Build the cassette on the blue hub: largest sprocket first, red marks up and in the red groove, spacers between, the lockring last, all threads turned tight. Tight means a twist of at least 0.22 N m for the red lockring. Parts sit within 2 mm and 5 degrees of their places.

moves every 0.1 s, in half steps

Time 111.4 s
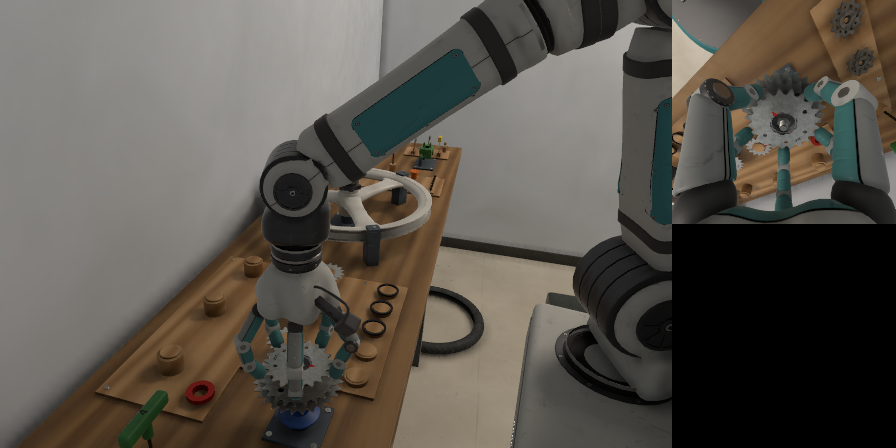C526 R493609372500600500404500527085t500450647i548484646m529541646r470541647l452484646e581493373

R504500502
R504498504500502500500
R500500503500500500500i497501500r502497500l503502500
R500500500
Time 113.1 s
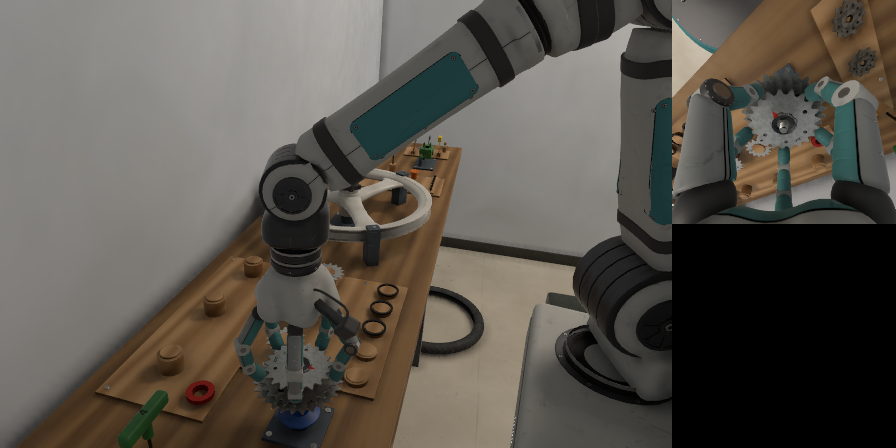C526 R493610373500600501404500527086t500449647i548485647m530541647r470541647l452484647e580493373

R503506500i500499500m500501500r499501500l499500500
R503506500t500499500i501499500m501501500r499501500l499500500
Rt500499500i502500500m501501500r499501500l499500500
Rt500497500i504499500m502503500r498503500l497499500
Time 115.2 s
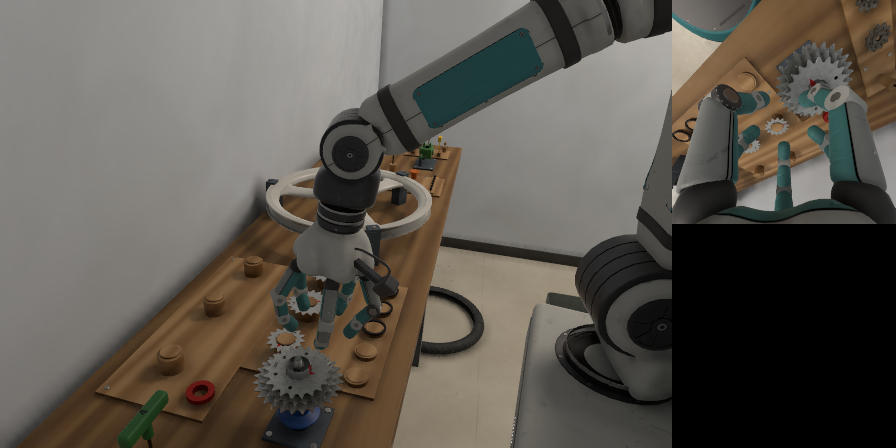C526 R502602388483599502406483528062t500461647i537488647m523531647r477532647l463488647e601492372

R556514591511504520500t500504499i495501499m498496499r503496498l505502498
R553524590511506512500t500503500i498500500m499498500r502498500l502501500
R551534589510506504500t500501500i498501500r502498500l502501500
R547546585506506492500t500502500i498501500m498498500r502497500l503501500
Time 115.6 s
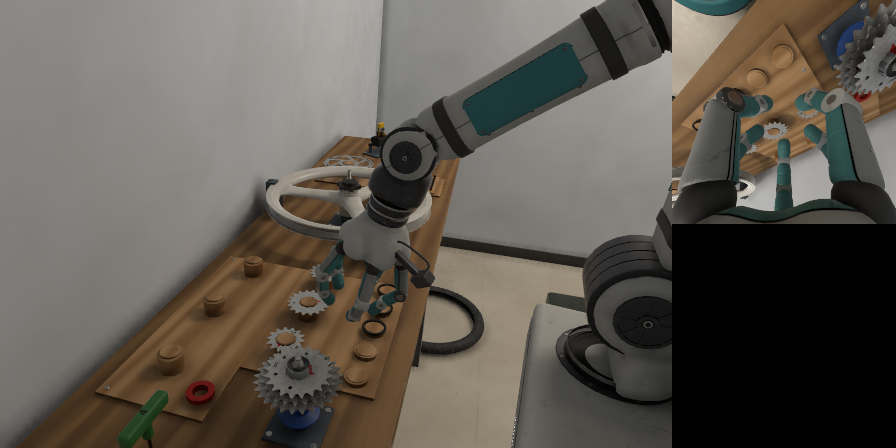C526 R513606407473596510409471530054t500465646i533489646m521528646r480528646l467490646e610493368

R540556577499506482500t500501500i499501500m499499500r500499500l501500500
R532560566491506473500t500503499i497501499m498498499r502497499l503501499
R526560553487504469500t500500501i500500501m500500501r500501500l499499500
R517556539488504473500
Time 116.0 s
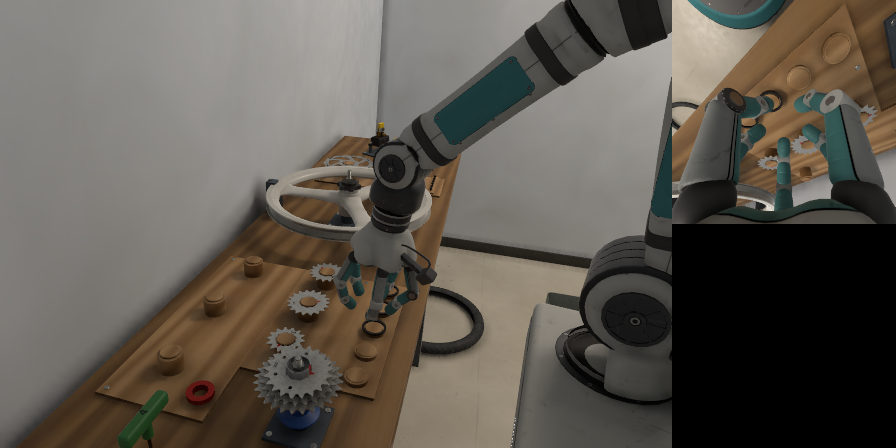C526 R521619420490599505407489534049t500467646i531490646m519527646r481526646l469490646e593492375

R512548527489502480500t500499501m501501501
R508536514495502489500
R503524506
R503512500500500500500
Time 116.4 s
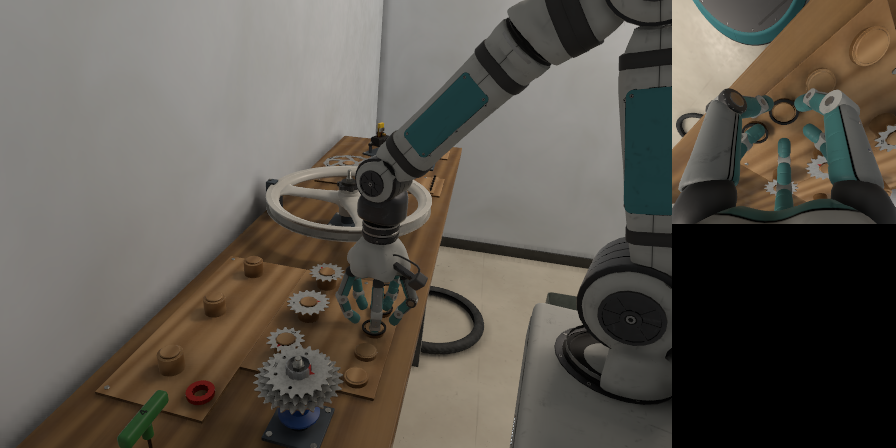C526 R522627424500600500407500536052t500466647i532490647m520528647r481527646l468489646e583493382

R503506500
hold
hold
hold
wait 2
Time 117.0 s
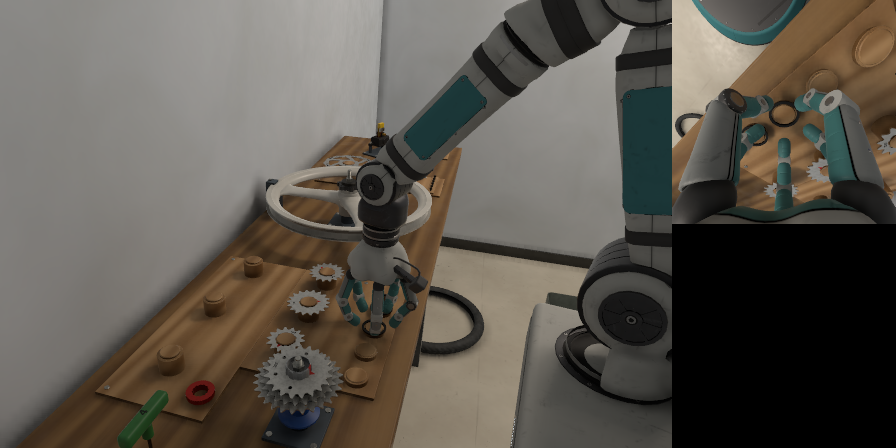C526 R523628424500600500407500536052t500466647i532490647m520528647r481527646l468489646e582493383

R500510500
R500522500
R500524500
R503518500
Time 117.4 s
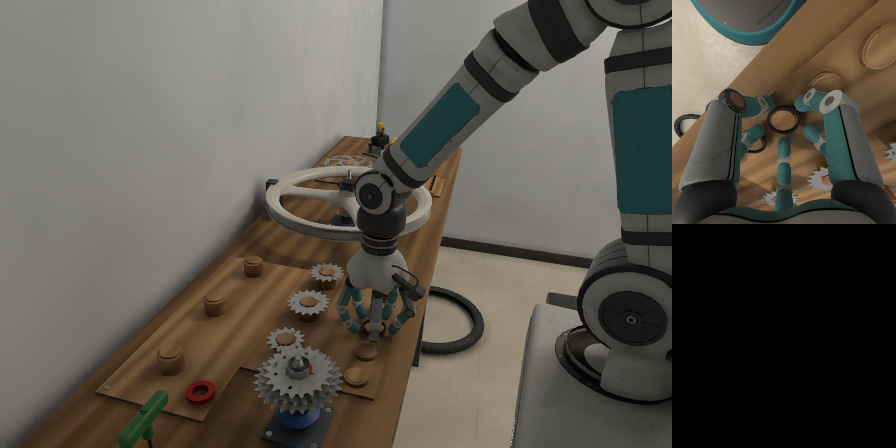C526 R522632424500600500407500536052t500466647i532490647m520528647r481527646l468489646e579494385

R503510500
hold
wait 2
Rt500505500i496501500m497496500r501498501l502501501
Rt500506500i494502500m496495500r502497501l503501501
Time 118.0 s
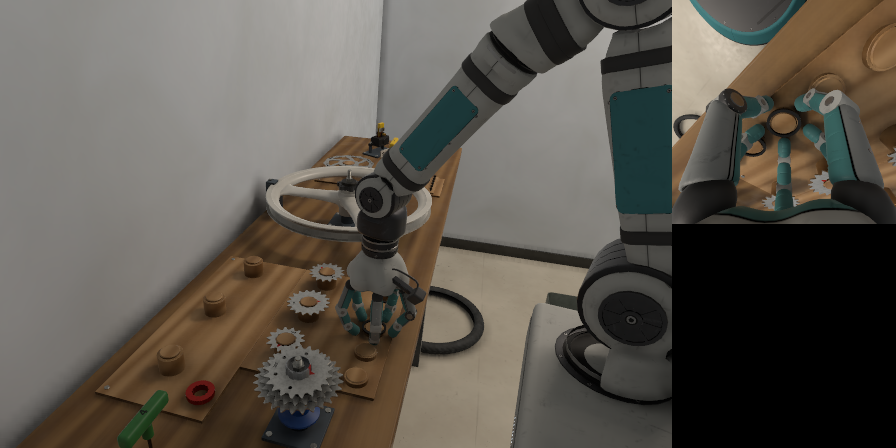C526 R522633424500600500407500536051t500467647i532490647m520527647r481527646l468489646e579494385

Rr502496500l504501500
Rr503496500l505502500
Rt500504498i495502498m496495498r503495498l505502498
Rt500501500i499500500m499499500r501498500l503501500
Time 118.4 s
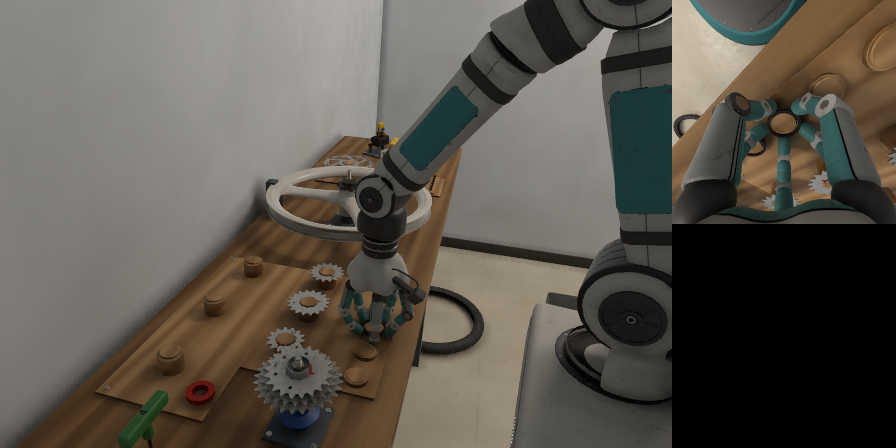C526 R522633424500600500407500536041t500472647i526492647m516523647r483523647l472491647e579494385

Rt500501500
Rr501499500
Rt500501499m500499499
R501496501r501498499
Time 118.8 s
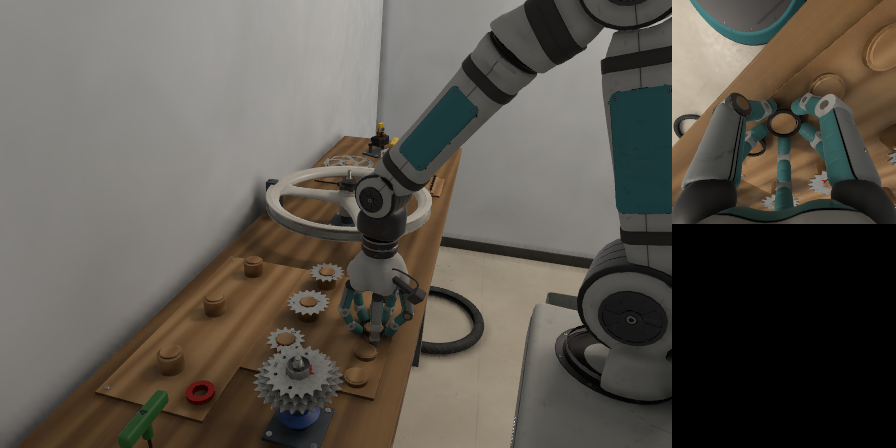C526 R522633424500600500407500536041t500472647i527491647m517523647r483523647l473491647e579494385

R500490500i499500499r501498499l502501499
R500480497m499499499
R497462491501500501500r501498499l503501499
R492444483504500504500
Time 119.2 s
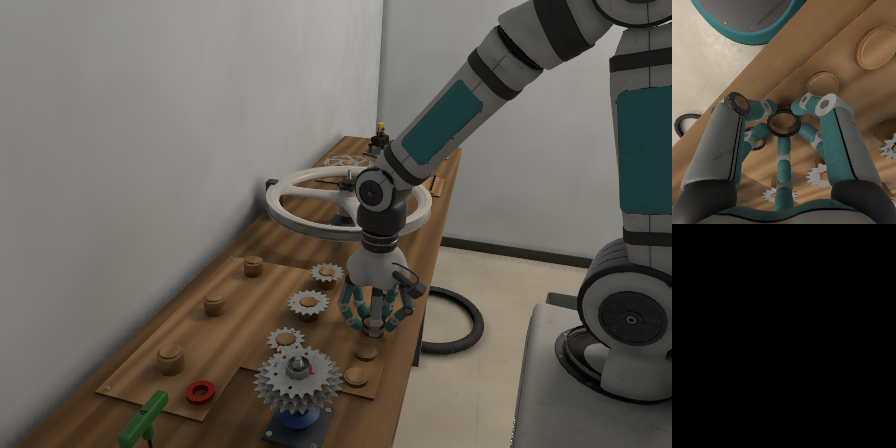C526 R522629423499600500407499536040t500472647i527491647m517523647r484523647l473491647e582493383

R484430466507500513500r501497499
R476422448511500523500
R469422433512500530500t500502499
R462430423509500533500m498499499l503502499
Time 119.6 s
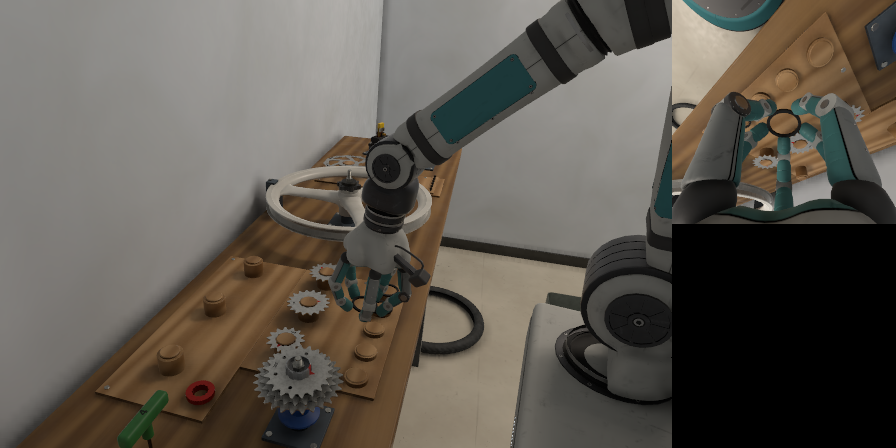C526 R516613413485599508408483535040t500472647i527491647m517523646r484523647l473491647e600492371

R455444415502498528500
R450454412497498517500t500502500i498501500m498499500
R447464410493498507500
R446472408489498500500m498498500
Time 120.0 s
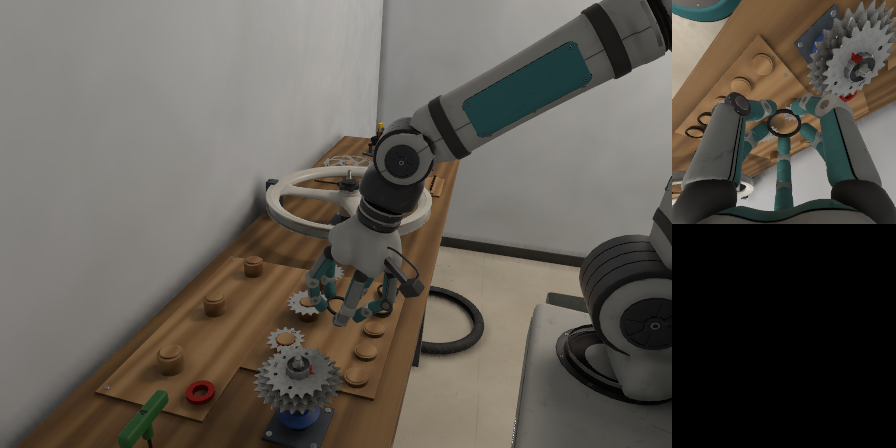C526 R506603394471595508411470534040t500472647i527491647m517523647r483523647l473491647e610493370

R447484410488498490500r502497499
R448494417488500476500m498498499
R456510434492500466500i498501499
R466526452495500463500t500502499
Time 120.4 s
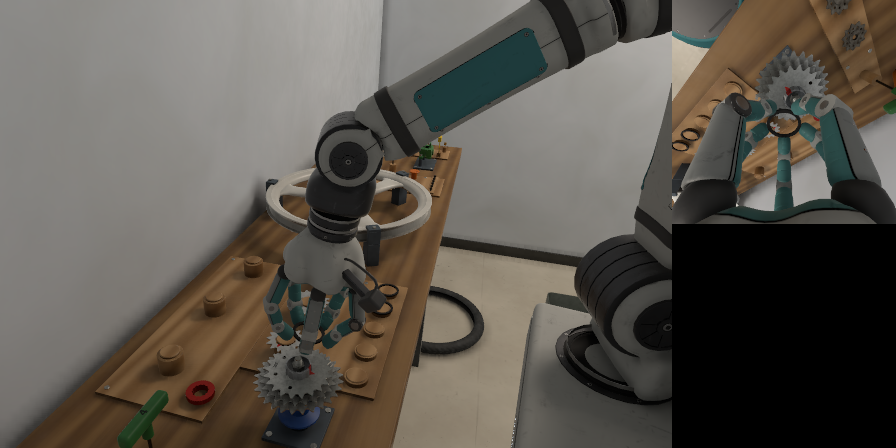C526 R496601377486599502408486536040t500472647i527492647m516523647r484523647l473491647e595492373

R481534471497500470500r502496499
R492530488
R500520497499500496500i498500499l504502499
R503510500
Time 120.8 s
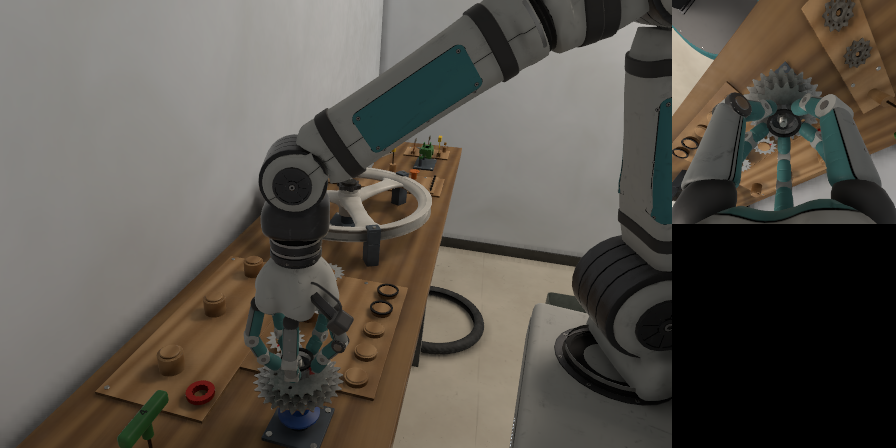C526 R493608373500600500407500536040t500472647i526492647m516523647r484523647l473491647e581493373

hold
hold
Rm498497498
hold
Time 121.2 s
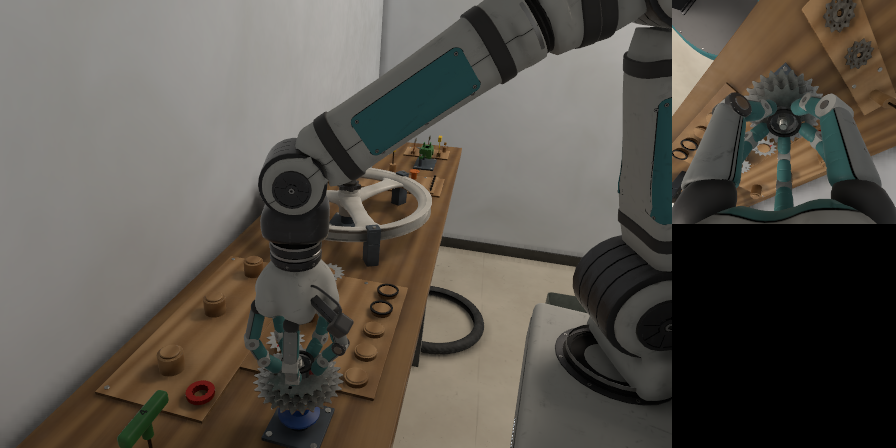C526 R493608372500600500407500536040t500472647i526491647m516522647r484523647l473491647e581493373

Rr502496498
hold
Rm498498499l504501498
hold
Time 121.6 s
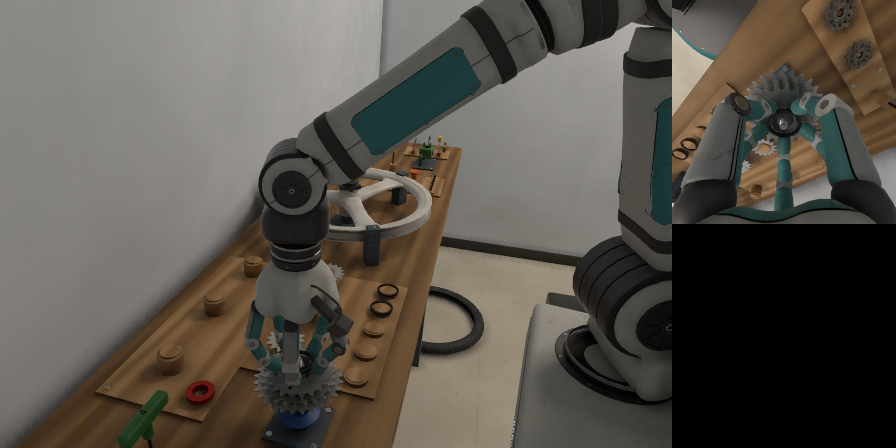C526 R493608373500600500407500536039t500472647i526491647m516522646r484522647l474491647e581493373

Ri497501499
Rl504502498
R503500503
R503502503
R503504500
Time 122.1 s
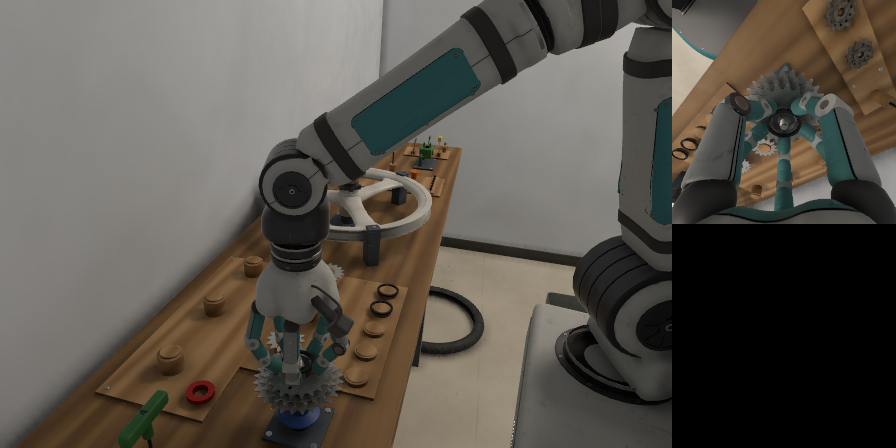C526 R493608373500600500407500536039t500472647i526491647m516522646r484522647l474491647e581493373

R503506500
R501508501
R501506501t500503498
R501504501
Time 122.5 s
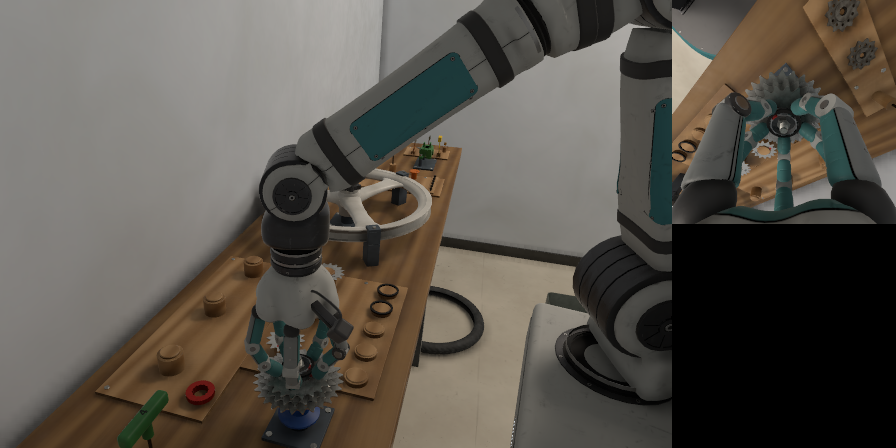C526 R493610373500600500407500536039t500472647i526491647m516522646r484522647l474491647e580493373

R503502500m497498500
R503502500t500503499i497502499l504503498
Rr501496498
hold
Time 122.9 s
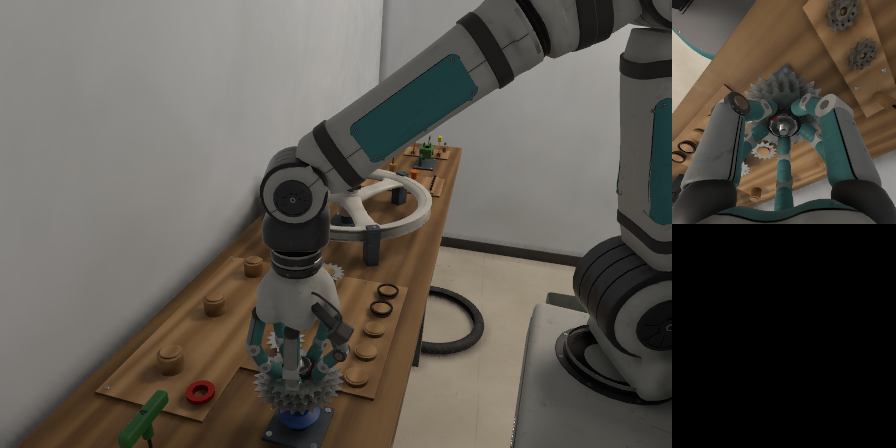C526 R493610372500600500407500536039t500473646i526492647m516522647r484523647l474492646e580493373

R503502503
Rt500503500i497501499
Rm498498499
Rt500500499i499500499m499500499r501498499l502501499
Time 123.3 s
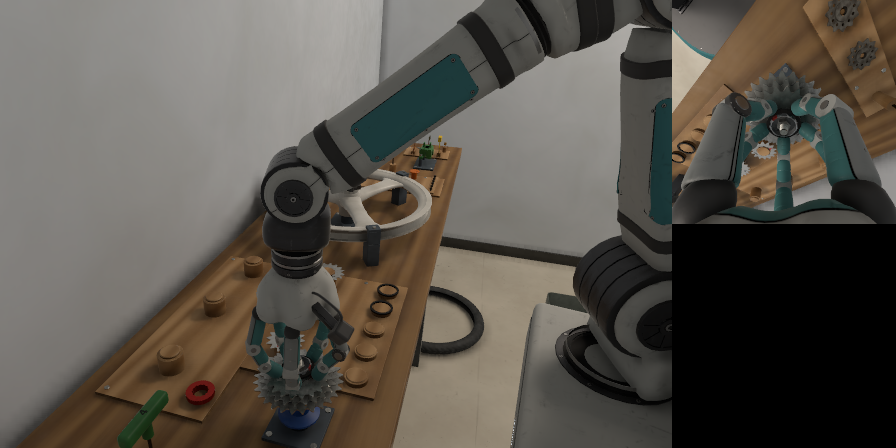C526 R493610373500600500407500536039t500473647i526492647m516522647r483522646l474492646e580493373

R501500501t500496499i503498499m502503499r498501499l498500499
Rt500491499i508497499m504507499r495505499l493498499
R501498501t500487500i513496499m507511499r493509499l489497499
Rt500487501i514496501m509512500r492512501l486495501
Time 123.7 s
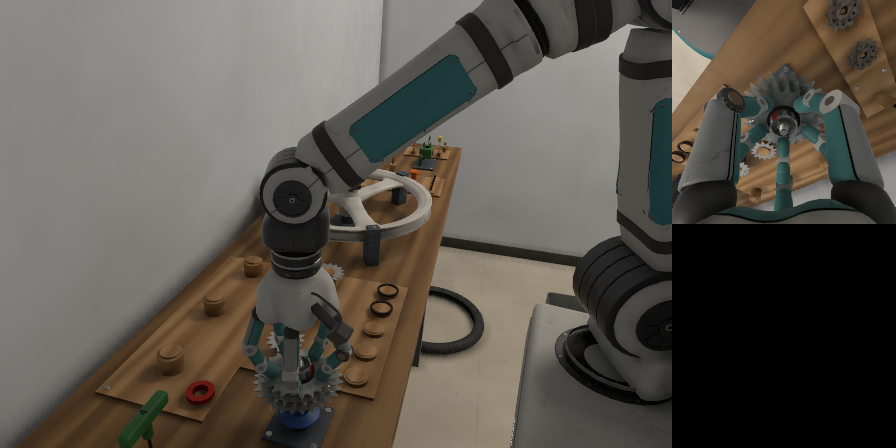C526 R493611373500600500407500536053t500464646i533489646m520528646r479526645l468490645e579493373

Rt500488501i512496501m509511501r493512501l487495501
Rt500489500i511496501m508509501r493511501l488496501
Rt500492500i509497500m505507500l491497500
R503496500i506498500m503504500
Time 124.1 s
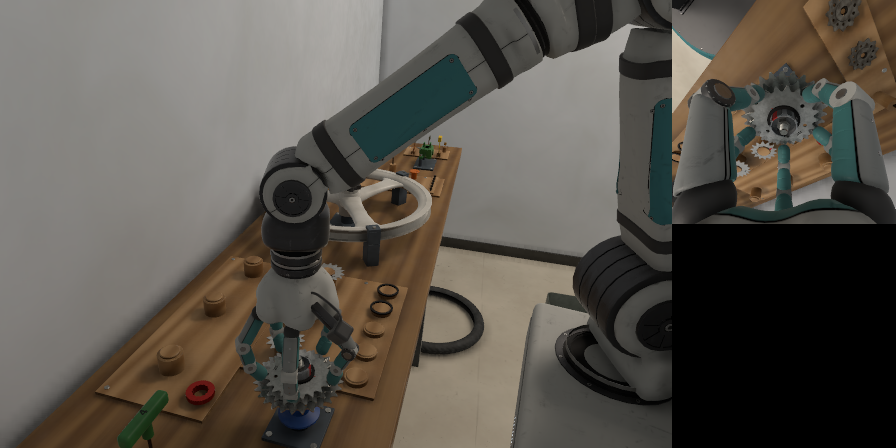C526 R493610373500600500407500536083t500450646i547485647m529540647r471539646l454485646e580493373

R503484503
R503472509499498501500r499501500
R502458526500498508500
R505454545502496517500
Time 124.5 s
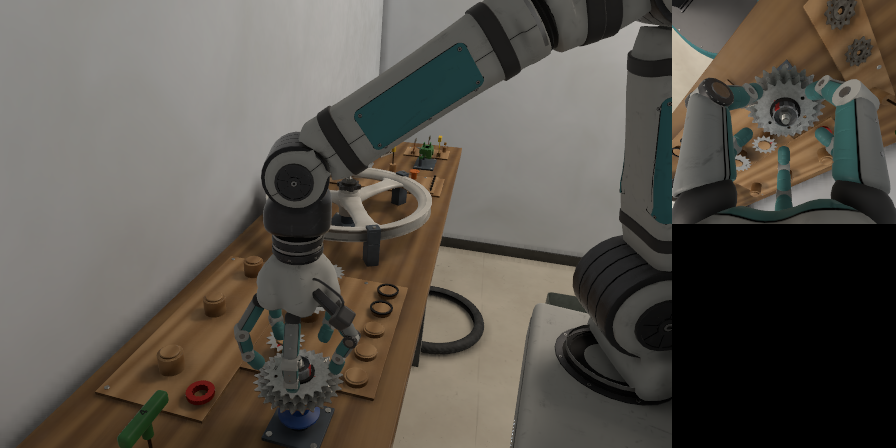C526 R493605375498600500406498535086t500449647i549484646m530542646r470541646l451484646e584493373

R507464574506490533500
R505482595512482544500
R506494608520478544500
R504502612526478539500
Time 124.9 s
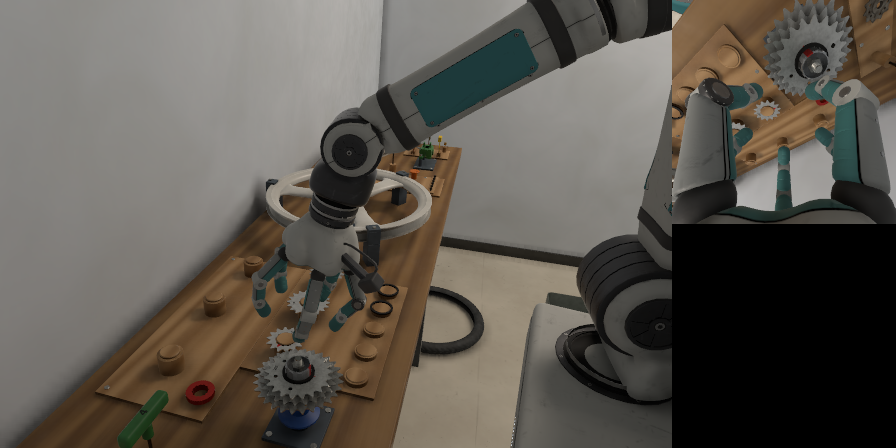C526 R493601393470595506408470523087t500449647i549484646m530542646r470541646l451484646e599492372

R503510610526478522500
R500518610524478505500
R499532609517476486500
R499544603511476473500
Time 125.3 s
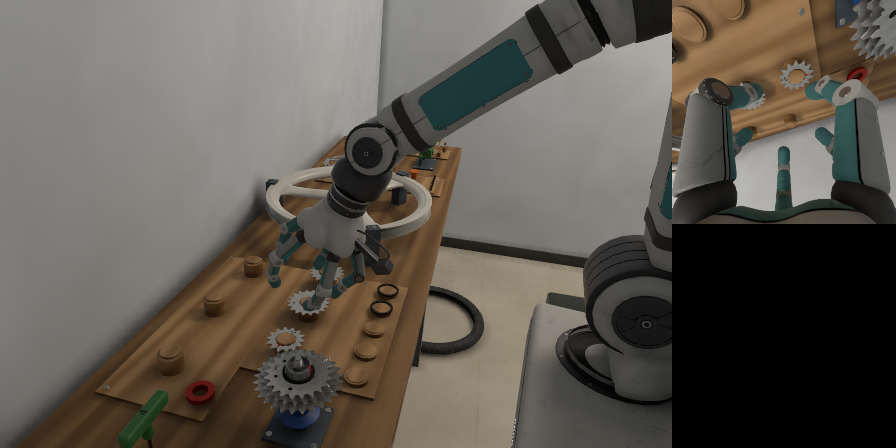C526 R493604416463592514407462502087t500449647i549484646m530542646r470541646l451484646e595492374

R496552589500476462500
R495556573490478452500
R496554554484482454500
R498550535484488466500
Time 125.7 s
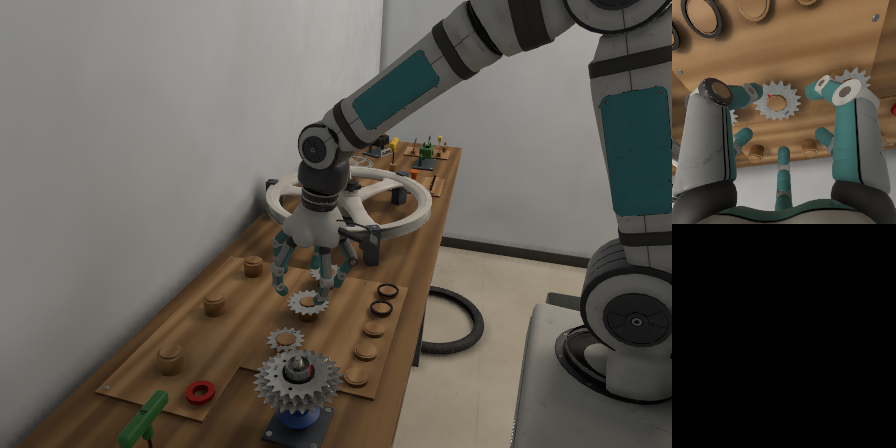C526 R493616432491600504401492487087t500449647i549484646m530542646r470541646l451484646e572496387

R501538518491494481500
R501526507
R501512501501500499500
R501504501500500500500
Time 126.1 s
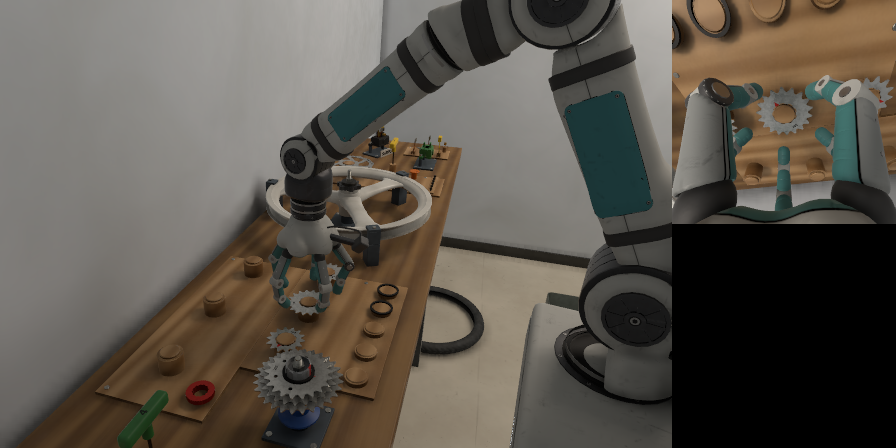C526 R493622434500600500401500485087t500449647i549484646m530542646r470541646l451484646e564500392

hold
hold
hold
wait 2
R501512499
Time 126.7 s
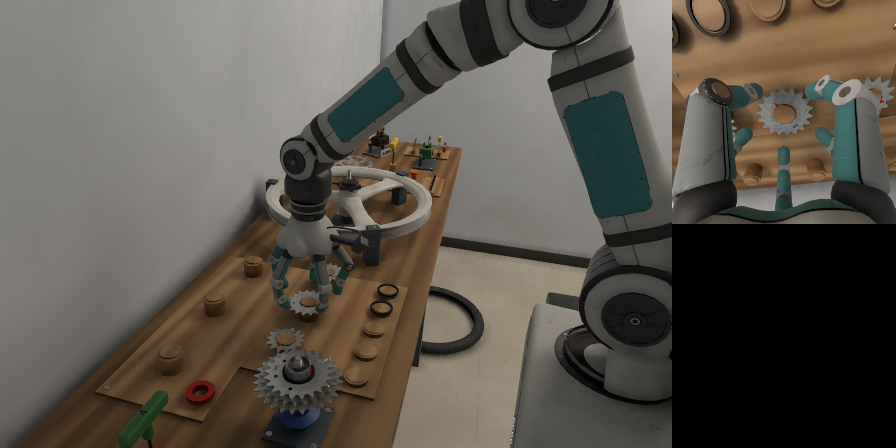C526 R493622434500600500401500485087t500449647i549484646m530542646r470541646l451484646e564500392

R501524499
R501526499
R501518499
hold
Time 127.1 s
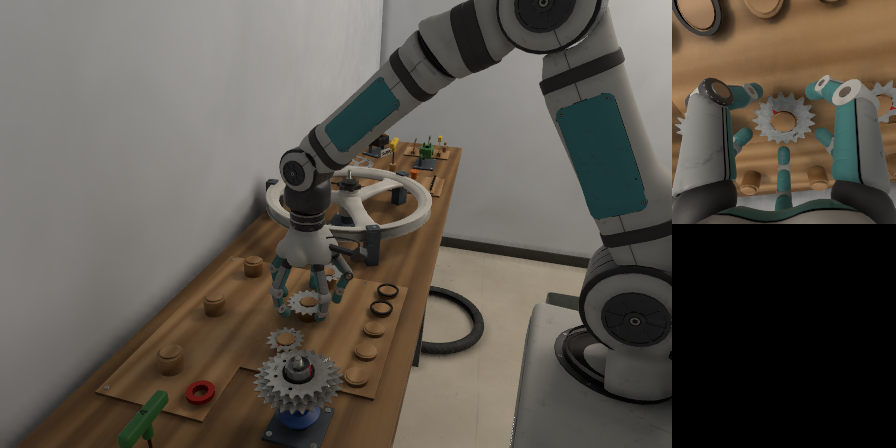C526 R493627434500600500401500485087t500449647i549484646m530542646r470541646l451484646e562501394

hold
hold
Rt500503500i497501500m498497500r502497500l503501500
Rt500505500i495502500m497496500r503496500l505501500
Rt500505500
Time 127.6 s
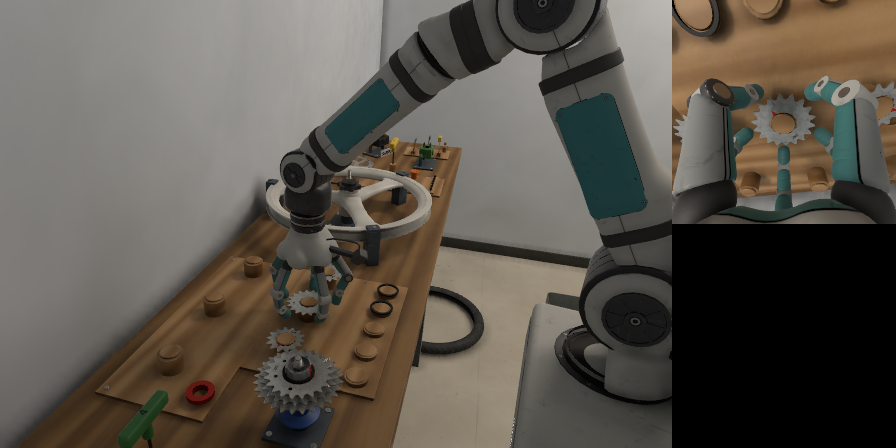C526 R493628434500600500401500485082t500451647i547485646m529540647r471539646l453485646e562501394

Rt500505500i495501500m497496500r503496500l504501500
Rt500504500i495501500m497496500l504502500
Rt500503499m498497499r502497499
Rr502497499l503501499
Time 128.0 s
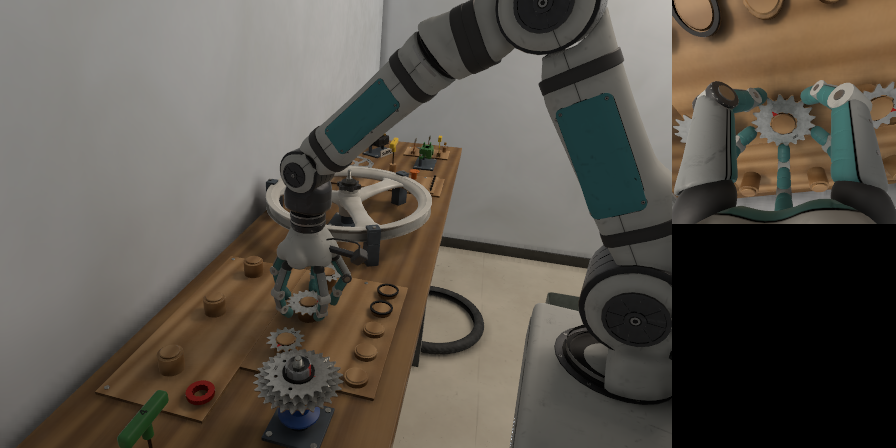C526 R493628434500600500401500485074t500455647i543486647m526536647r473536646l457486646e562501394

hold
Rt500502500l502500500
Ri498501499
hold
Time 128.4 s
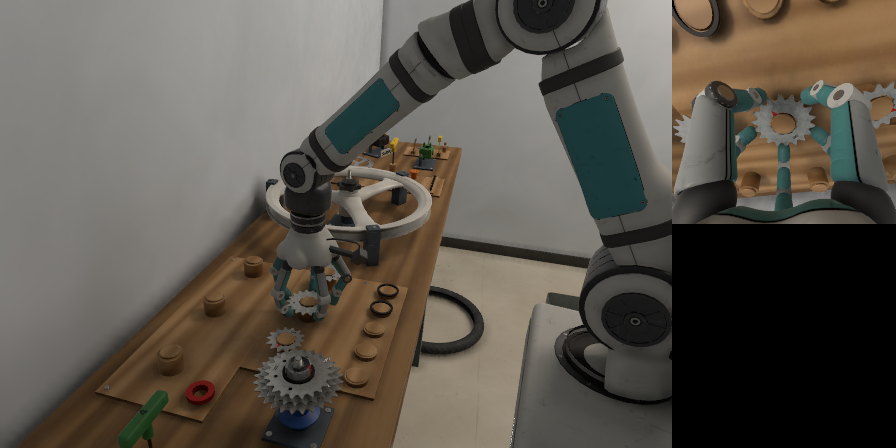C526 R493628434500600500401500485074t500455646i543486647m526536646r474536646l457486646e562501394

hold
R503490500
R501478499
R502462490503502503500
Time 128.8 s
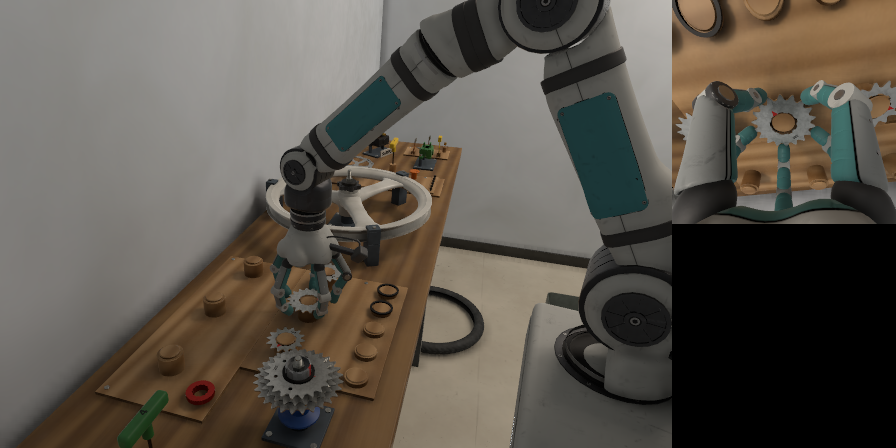C526 R493626434500600500401500485074t500455647i542486646m526536646r474536646l457486647e563501393

R503442477507502510500
R505430459509506521500
R507426441513510534500
R506430425513514543500
